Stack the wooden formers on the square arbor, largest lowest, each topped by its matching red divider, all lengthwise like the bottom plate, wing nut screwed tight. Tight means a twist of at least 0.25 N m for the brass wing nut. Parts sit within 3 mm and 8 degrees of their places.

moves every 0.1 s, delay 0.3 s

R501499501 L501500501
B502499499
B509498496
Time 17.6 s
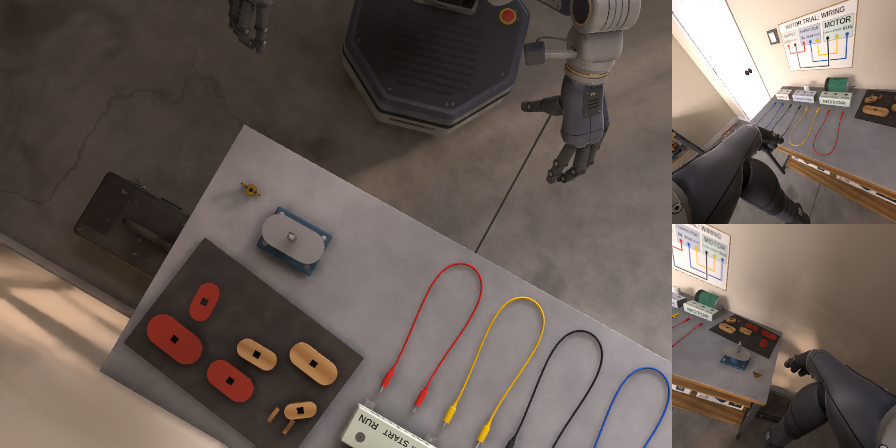C584 R479777358514596476439489421096t515488623i521606624m504606625r487607622l472604602e449782436 L578782311471595487466503594096t515512623i521394624m504394625r487393622l472396602e565794386

B518496491
B526493486
B534490483
R499501498 B541489480
B546488476
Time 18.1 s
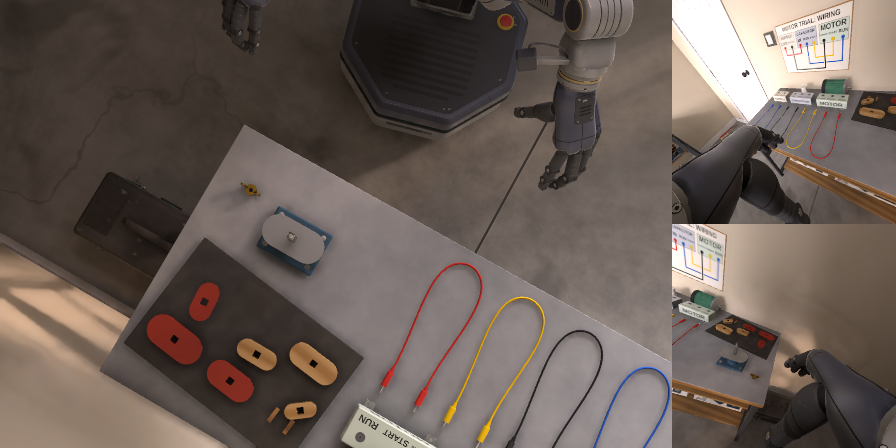C584 R474776355513596476437489423096t515488623i521606624m504606625r487607622l472604602e445782432 L572782305471595488468503595096t515512623i521394624m504394625r487393622l472396602e561794380

L501499500 B550486474
B553485473
B555484472
B555484471
B554485472
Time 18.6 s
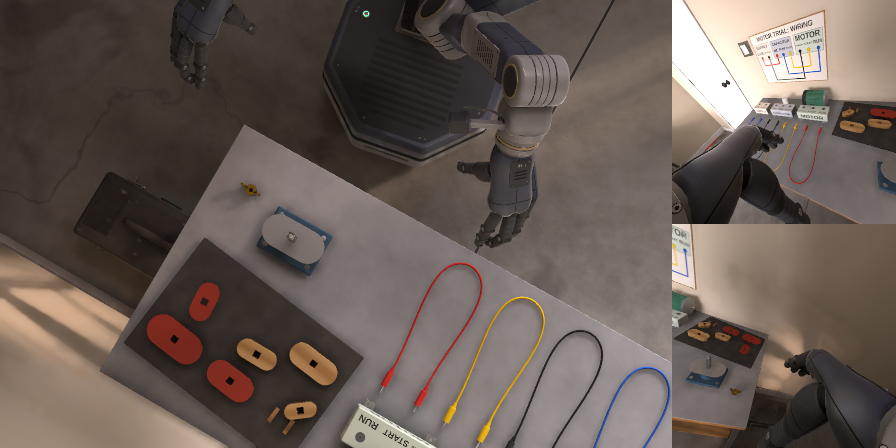C584 R450777339511596475430489430096t515488623i521606624m504606625r487607622l472604602e432782421 L542782280470595491478502598096t515512623i521394624m504394625r487393622l472396602e541794358

B552486473
B548487476
B542488478
B536490481
B529492485
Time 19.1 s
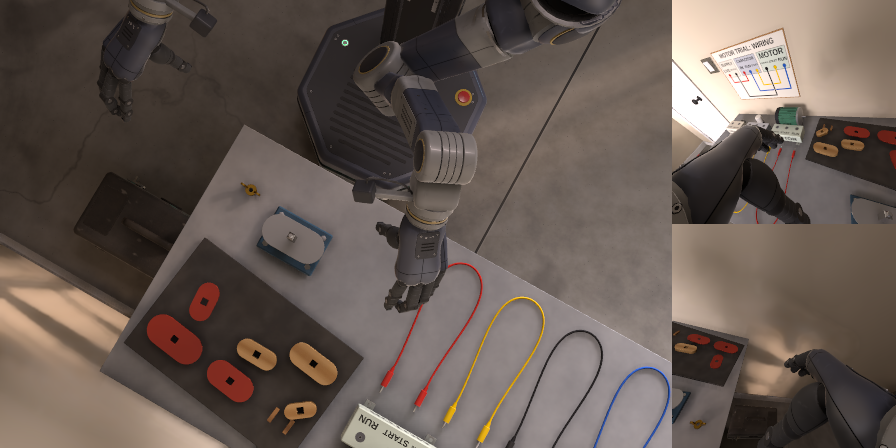C584 R424777326508596474423490437096t515488623i521606624m504606625r487607622l472604602e415782410 L511782258469595494488502599096t515512623i521394624m504394625r487393622l472396602e517794336

B521495490
B513497494
hold
hold
hold
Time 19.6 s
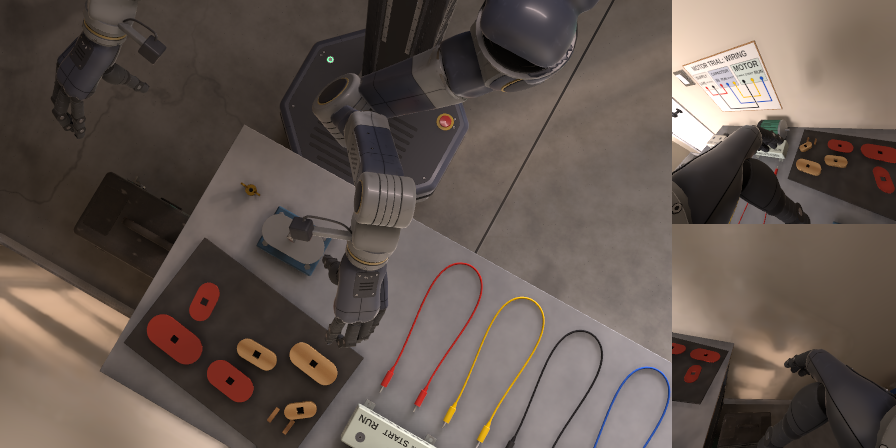C584 R413777322507596474420490441096t515488623i521606624m504606625r487607622l472604602e406782405 L497782250469595495492502600096t515512623i521394624m504394625r487393622l472396602e505794326

hold
hold
hold
hold
hold
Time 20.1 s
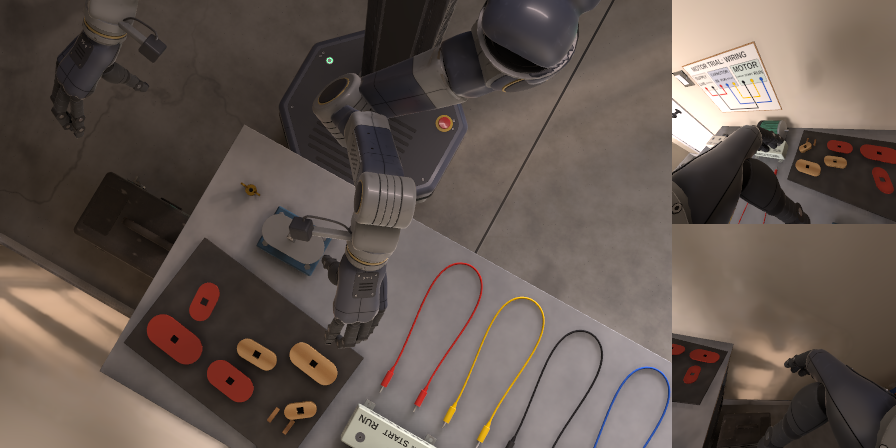C584 R414776322507596474420489441096t515488623i521606624m504606625r487607622l472604602e406782405 L497782250469595495492503600096t515512623i521394624m504394625r487393622l472396602e505794326

hold
hold
hold
L500499498499501500500
L498496495498502501500e502501494
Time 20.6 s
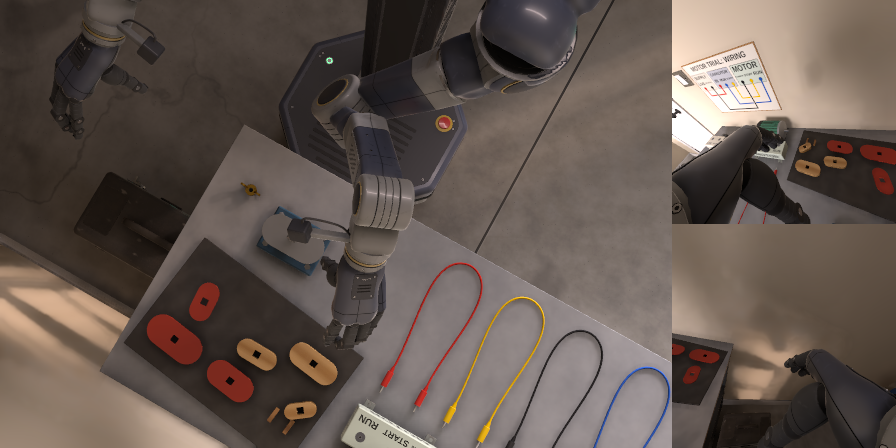C584 R414777322507596474420489441096t515488623i521606624m504606625r487607622l472604602e406782405 L497782250469595495492503600096t515512623i521394624m504394625r487393622l472396602e505794326

L495493492497503501500e503501489
L493490488495505501500e505502486
L490488485493508502500e508503482
L488487483492509502500e511504478
L486487481492510501500e513504475
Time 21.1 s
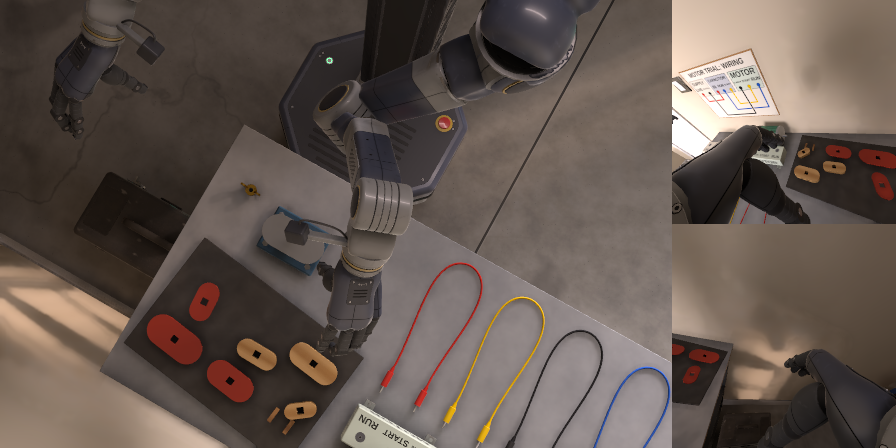C584 R414777322507596474420489441096t515488623i521606624m504606625r487607622l472604602e406782405 L494778245467594491499509600096t515512623i521394624m504394625r487393622l472396602e506795322

L485487480492512501500e516504473
L485490481493513501500e520504472
L486494482493514501500e524505471
L487499483495515500500e528506471
L489504485497515500500e531505472
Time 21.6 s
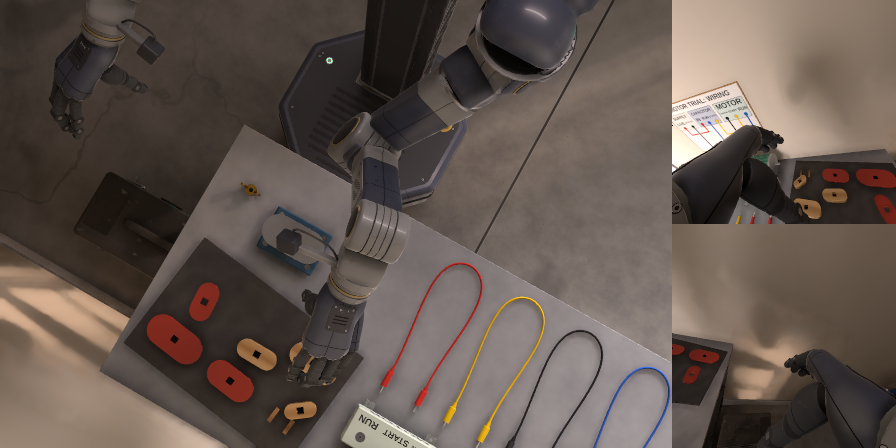C584 R414777322507596474420489441096t515488623i521606624m504606625r487607622l472604602e406782405 L486773236464592486518521596096t515512623i521394624m504394625r487393622l472396602e514797308

L492510487499514500500e534505475
L496517488501514500500e537506478
L500522490504513501500e538505481
L505526493506512502500e539505485
L508529495508510502500e539505488
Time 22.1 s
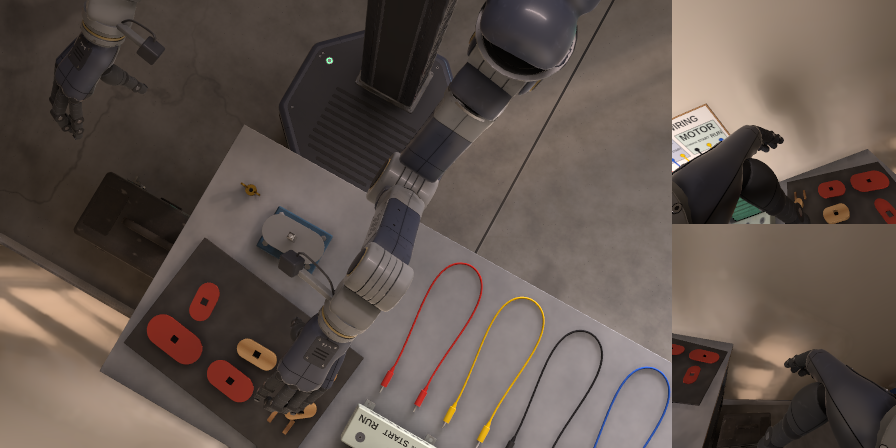C584 R414777322507596474420489441096t515488623i521606624m504606625r487607622l472604602e406782405 L479776228463592492543525587096t515512623i521394624m504394625r487393622l472396602e531799293

L512530496510508503500e538504491
L515530498511507504500e536503495
L516528499511505504500e533502498
L517526500511503504500e529502500
L517523501511502505500e526502501
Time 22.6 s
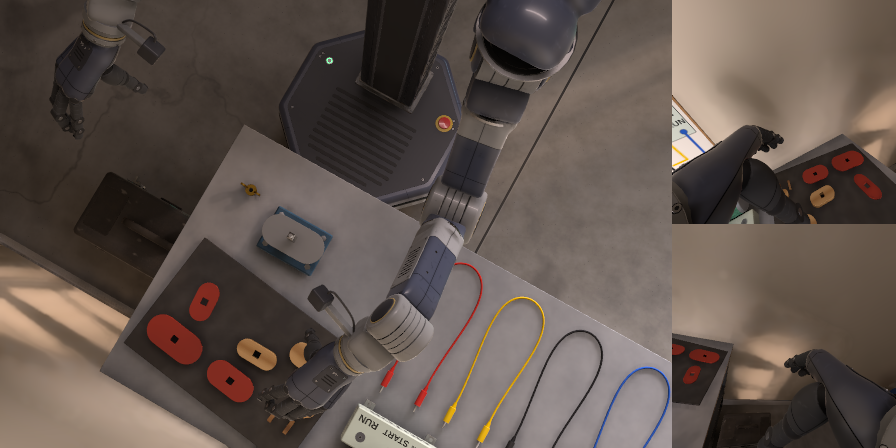C584 R414777322507596474420489441096t515488623i521606624m504606625r487607622l472604602e406782405 L484794225459590517559512580096t515512623i521394624m504394625r487393622l472396602e551801287

L515520501510501505500e523502502
L514516501508500504500e519501502
L511512502506500503500e514501502
L508508502504500502500e509500502
L505504501503499501500e505499501
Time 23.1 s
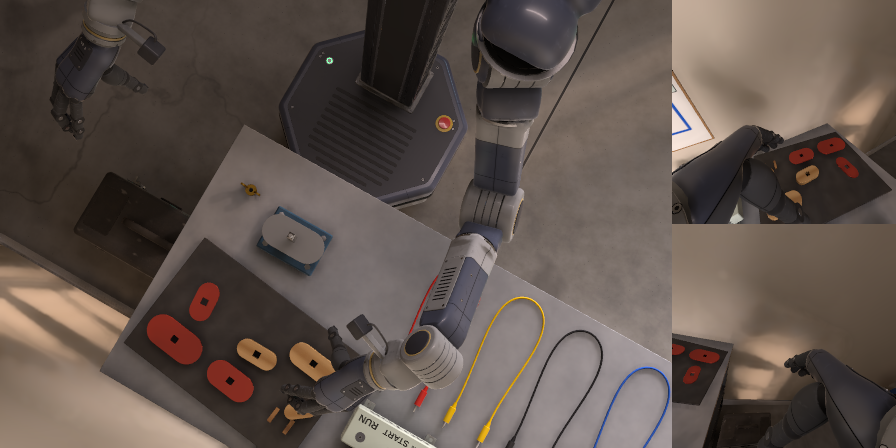C584 R414777322507596474420489441096t515488623i521606624m504606625r487607622l472604602e406782405 L491804226454582532560502580096t515512623i521394624m504394625r487393622l472396602e565803288

L503501501
L501500501500500500500
hold
hold
hold
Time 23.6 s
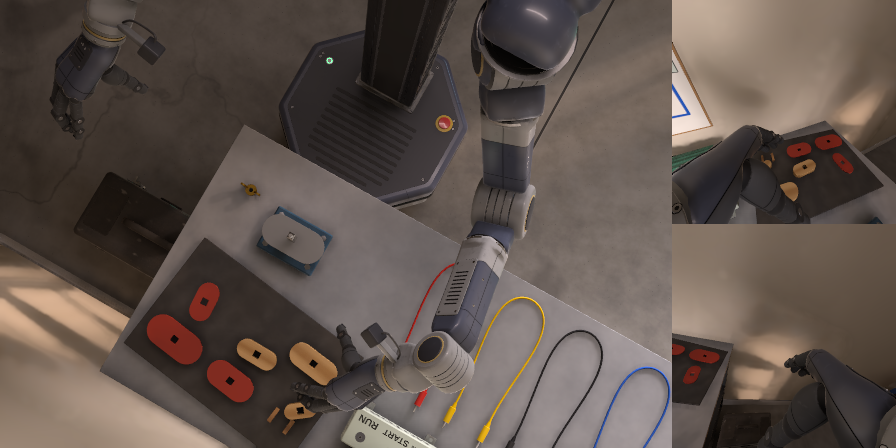C584 R414777322507596474420489441096t515488623i521606624m504606625r487607622l472604602e406782405 L493807226452580536560500580096t515512623i521394624m504394625r487393622l472396602e568803289

hold
L502499501
L502498502
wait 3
R501501501 L501501501
R501507501e499507499 L501507501e500507499
R501514501e499515498 L501515501e500515498
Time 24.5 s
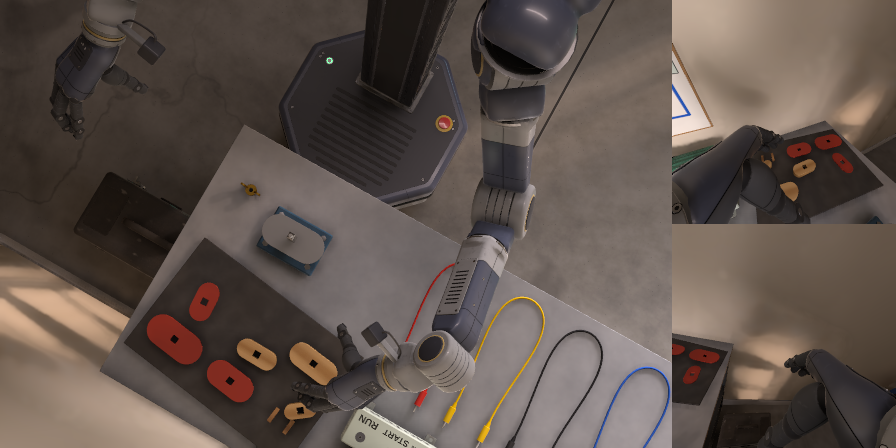C584 R414777322507596474420489441096t515488623i521606624m504606625r487607622l472604602e406782405 L494806227452580536560500580096t515512623i521394624m504394625r487393622l472396602e568803289

R501521500e500522499 L500521500e500520499
R501526500e503525501 L500525500e499522501
R501525501e503525502 L501524501e499522501
R501521501e501522500 L501521501e500521500
R501519501e500520499 L501519501e500520499
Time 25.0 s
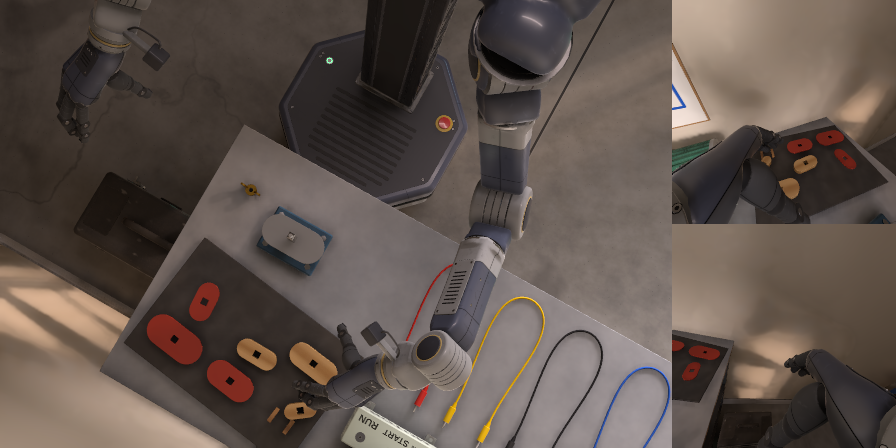C584 R414788322507596474420490441096t515488623i521606624m504606625r487607622l472604602e407791405 L494817226452580536560500580096t515512623i521394624m504394625r487393622l472396602e568811289

R501519501e499520499 L501520501e500520499
R501519501e499520499 L501520501e499520499
R501516501e497516497 L501516501e499519498
R501508501e495509496 L500508501e500513496
hold
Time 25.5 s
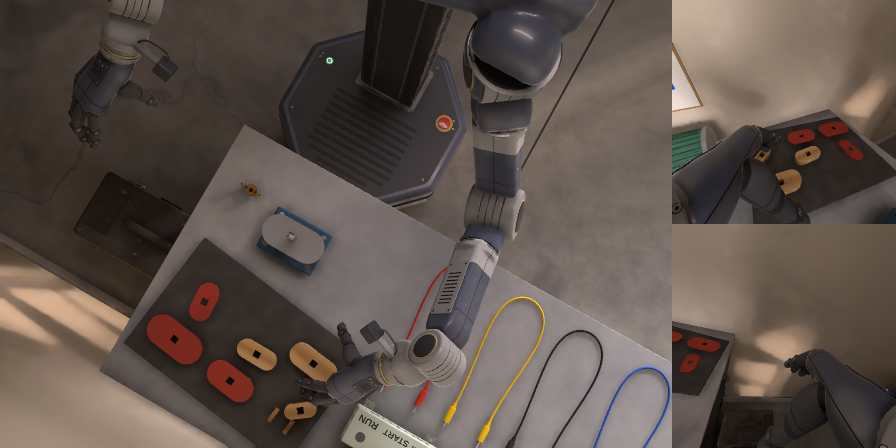C584 R414798322507596474420489441096t515488623i521606624m504606625r487607622l472604602e407803405 L494828226452580536560500580096t515512623i521394624m504394625r487393622l472396602e568823289

hold
hold
hold
hold
Lm500502500
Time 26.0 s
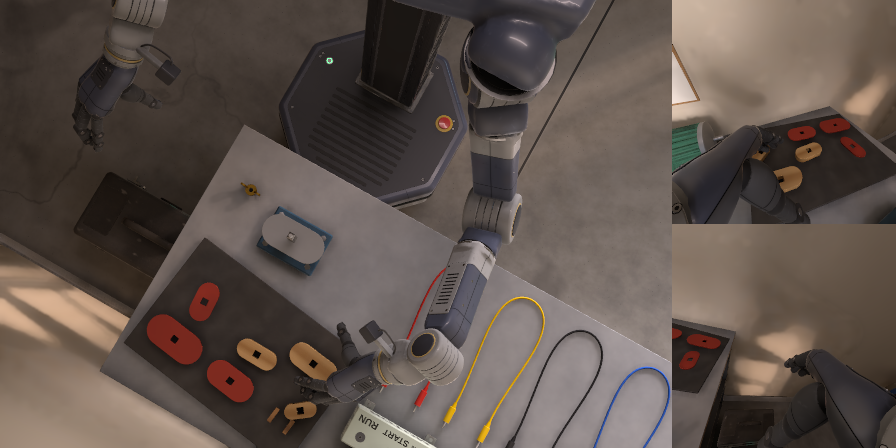C584 R414800322507596474420489441096t515488623i521606624m504606625r487607622l472604602e406805405 L494829227452580536560500580096t515512623i521394624m504394625r487393622l472396602e568826289

Li498500500m500519499r500511501l500502501
Li496500500m500544485r500542494l502524507
Li495500500m502556462r502564467l506554496
Lm502543456r503553448l507562468
Li498500500m502519468r502525453l504539454
Lm501505486l501512464
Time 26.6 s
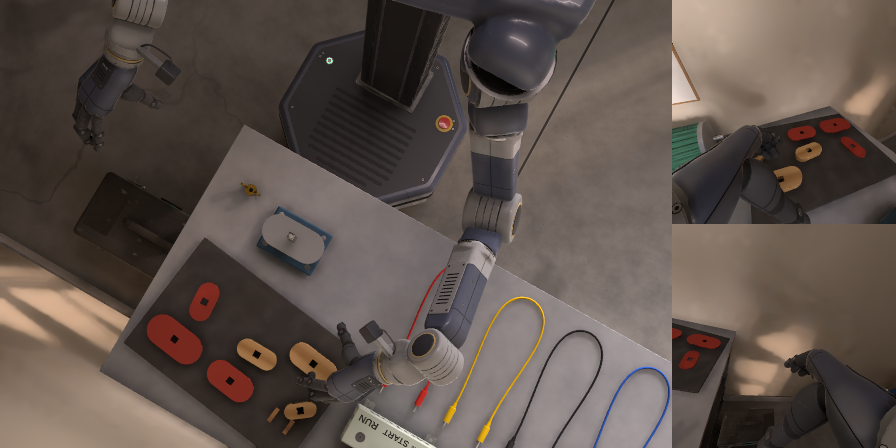C584 R414800322507596474420489441096t515488623i521606624m504606625r487607622l472604602e406805405 L494829227452580536560500580076t515512623i517395624m505447601r488448604l476435606e568826289

Lm500501494l500500483
Lt500499500i500501500m500500495r500500497l501500495
L500507498t500491501i499509501l501500497
L497519494t500488501i500511501
L494529490t500485501i500515501
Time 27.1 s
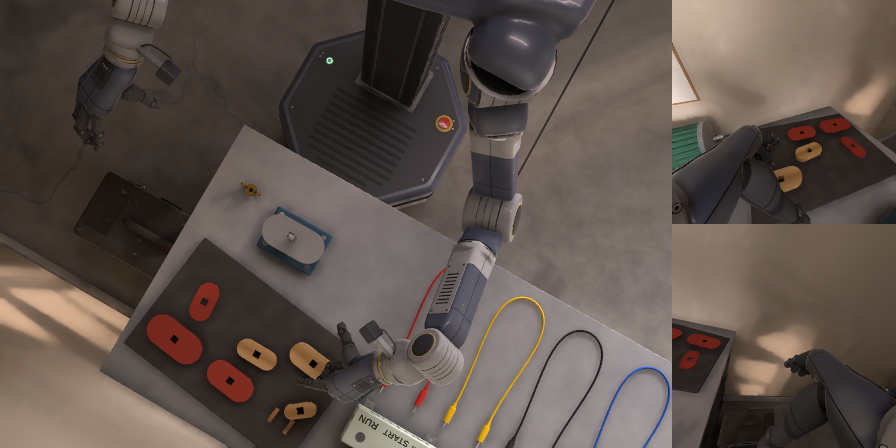C584 R414800322507596474420489441096t515488623i521606624m504606625r487607622l472604602e406805405 L494830226452580536560500580070t515511623i516396624m506457575r490460567l478461561e568826289

L493535487t500493501i500507501l500500499
L495532489t500480500i500520500m500500497r500499498l500500497
L497522493t500496500i500503500m501500500r500499500l500500499
L499510497t501484499i501515499m500500498r500499498l501500499
L500503500t500506500i500493500m500500502r500500501l501500501
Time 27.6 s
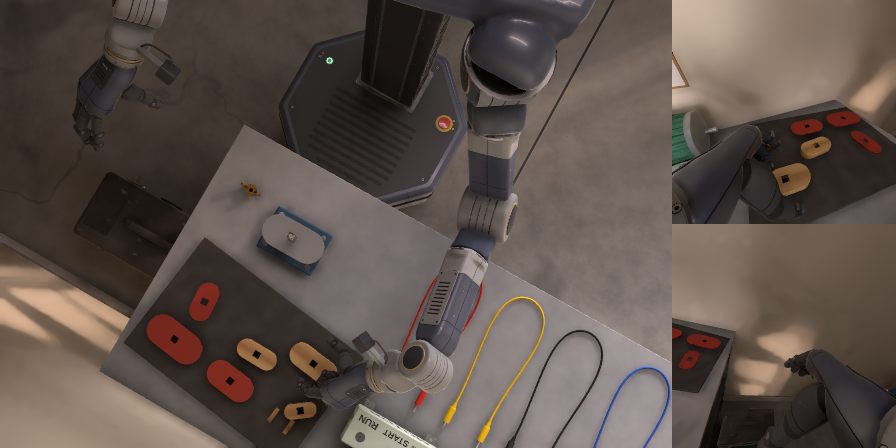C584 R414800322507596474420489441096t515488623i521606624m504606625r487607622l472604602e406805405 L491844221452580536560500580045t515495625i515413626m506456574r490460566l478461559e565827289

hold
Ll500500501
L501499500
hold
hold
